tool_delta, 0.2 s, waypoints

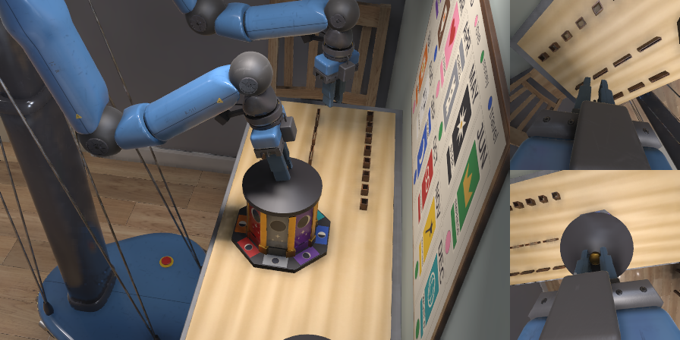R 51 787 828, 27 96 -5, -18 0 -98, 21. L 182 841 1128, 0 100 0, -82 0 -57, 18. Base. Camera 989, 0 69 72, 100 0 0

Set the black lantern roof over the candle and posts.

R500500502500500500479 L500500500 B500500500
